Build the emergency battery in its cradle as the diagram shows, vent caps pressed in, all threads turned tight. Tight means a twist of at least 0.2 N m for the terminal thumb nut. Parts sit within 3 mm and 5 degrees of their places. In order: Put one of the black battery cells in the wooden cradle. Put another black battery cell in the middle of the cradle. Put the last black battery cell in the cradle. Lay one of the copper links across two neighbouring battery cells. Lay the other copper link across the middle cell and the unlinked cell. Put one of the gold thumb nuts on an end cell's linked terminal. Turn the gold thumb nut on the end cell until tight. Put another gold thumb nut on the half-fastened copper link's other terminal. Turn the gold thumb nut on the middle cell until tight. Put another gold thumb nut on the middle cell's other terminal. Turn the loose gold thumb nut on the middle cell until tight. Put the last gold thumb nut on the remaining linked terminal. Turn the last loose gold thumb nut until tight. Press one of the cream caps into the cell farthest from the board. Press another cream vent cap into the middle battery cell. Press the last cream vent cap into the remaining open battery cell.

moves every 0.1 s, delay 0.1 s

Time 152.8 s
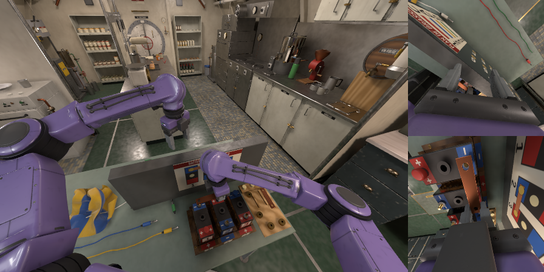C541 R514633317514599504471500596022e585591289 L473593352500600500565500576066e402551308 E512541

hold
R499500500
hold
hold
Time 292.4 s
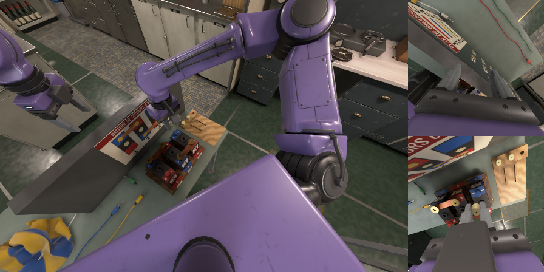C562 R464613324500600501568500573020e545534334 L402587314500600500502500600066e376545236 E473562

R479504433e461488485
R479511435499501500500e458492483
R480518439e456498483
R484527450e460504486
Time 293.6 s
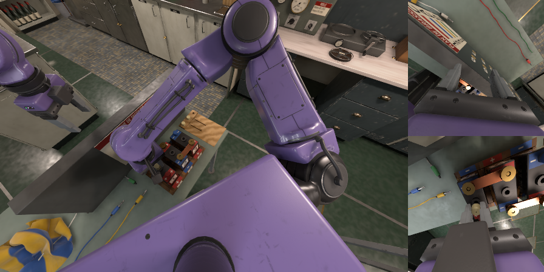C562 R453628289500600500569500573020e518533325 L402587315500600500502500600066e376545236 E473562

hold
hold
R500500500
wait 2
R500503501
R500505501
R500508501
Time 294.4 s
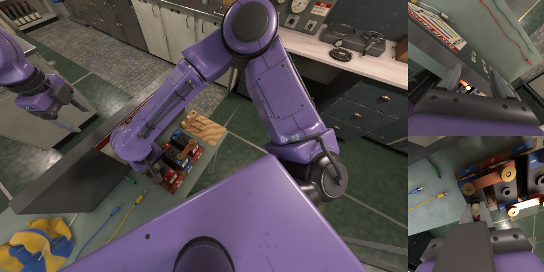C562 R453629290500600500569500573020e517534325 L402587315500600500502500600066e376545236 E473562

R500509500
R500509500
R500508500
R500508500
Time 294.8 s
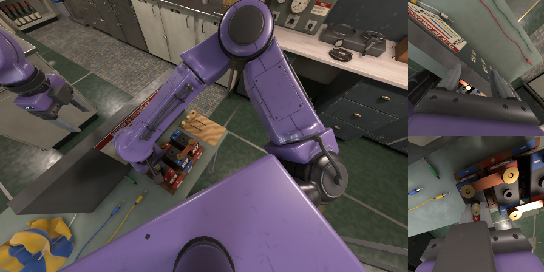C562 R453632290500600500569500573020e516535325 L402587315500600500502500600066e376545236 E473562

R500510500
R500511500
R500514500e496510503
R500514500499500499500e496510503
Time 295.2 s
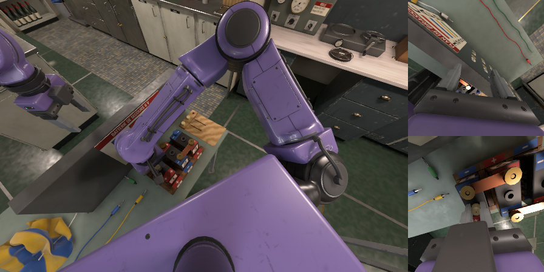C562 R452634290499600501569500573020e515535325 L401587315500600500502500600066e375545236 E473562

Re496509502
hold
hold
R499500501500500500500
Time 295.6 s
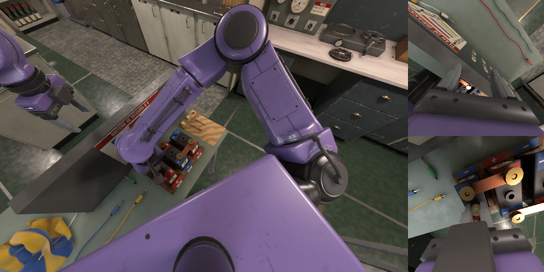C562 R452634290500600500569500573021e515536325 L401587315500600501502499600066e375545236 E473562

L498501501
hold
hold
hold
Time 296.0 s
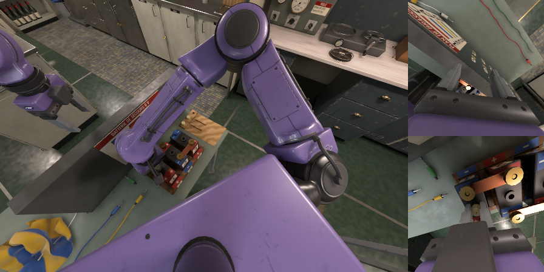C562 R453634290500600500569500573021e515536325 L401587314500600500502500600066e375545236 E473562

hold
R499499501
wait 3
R499499501500500500514
hold
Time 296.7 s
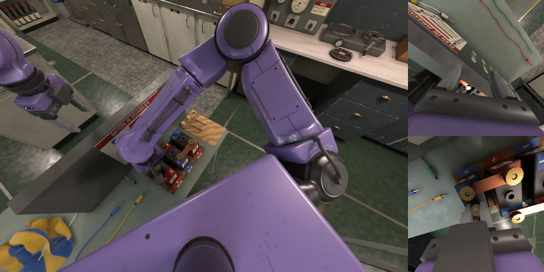C562 R453634290500600500569500573028e515536325 L401587314500600500502500600066e375545236 E473562

hold
hold
R500492500
R500478501
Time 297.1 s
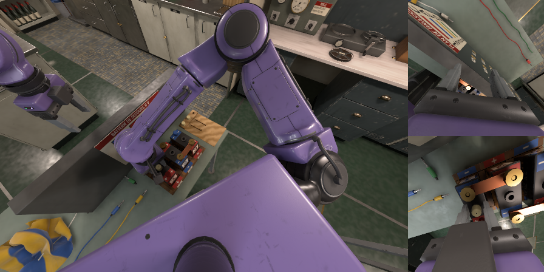C562 R453633290500600500569500573035e516535325 L402587314500600500502500600066e376545236 E473562

R502466508500499500500e517487502
R506460519500497500500e527487507
R510464534500496500504e535493513
R514471548500496500500e539498515 L501500501
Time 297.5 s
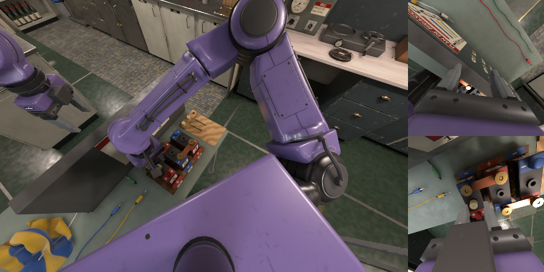C562 R454621296500600500567500575039e524531327 L402587315500600501502499600066e376546236 E473562

R516481557500496500500e540504517
R517487561500496500500e538508516
R518493562500496500500e535511515
R518495562500496499500e532513513
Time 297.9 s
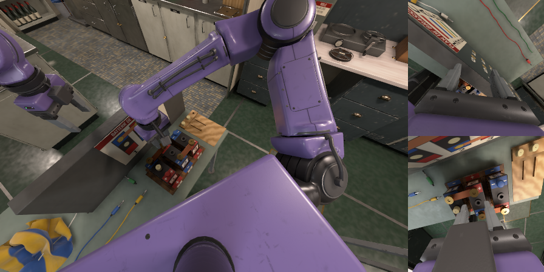C562 R460615316499600500563501578039e538533332 L402587315500600500502500600066e375545236 E473562

R518497563501496499500e528513511
R518497563501496500500e525515510
R517497563501495500500
R517498563500495500500
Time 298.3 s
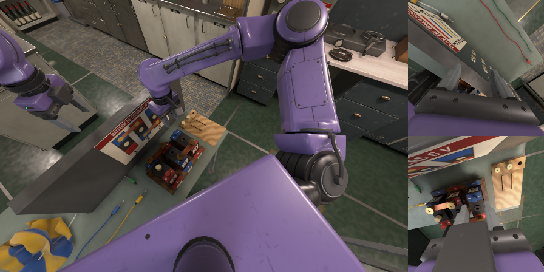C562 R466614338500600500559500581039e547538336 L402587315500600500502500600066e376545236 E473562

R517498562500496500500
R518498562501496500500e511514506
R517500558501496500500e508515506
R514506551501496500500e504516506
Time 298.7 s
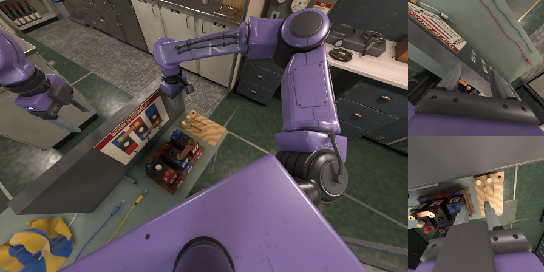C562 R471613357500600500555501584039e551542338 L402587315500600500502500600066e376546236 E473562

R510519537e499518506
R506535522501498500500e497522507
R502550510
R500559503
